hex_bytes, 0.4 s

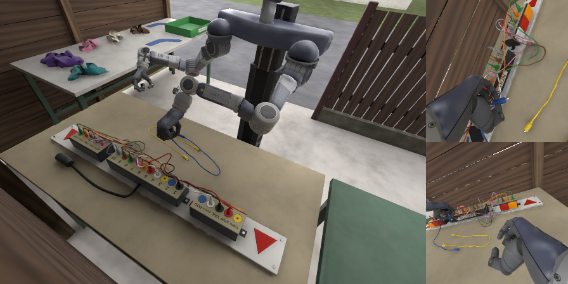R -320 562 954, 60 57 -56, -69 0 -73, 11, tips 18 28 106, 18 65 108, 7 43 75, -10 41 66, -22 39 59. L -144 576 594, 12 97 -22, 87 0 50, 2, tips 18 -33 107, 20 -55 110, 6 -45 63, -10 -43 56, -22 -42 51. Base. Camera 1482, 4 70 72, 100 -6 0

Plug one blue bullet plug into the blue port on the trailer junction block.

800800800800800800E1C80080080080080080080080080080080080080080080059370A84196D3BAAF1FEE800800800800800800800800800800800800800800800800800800
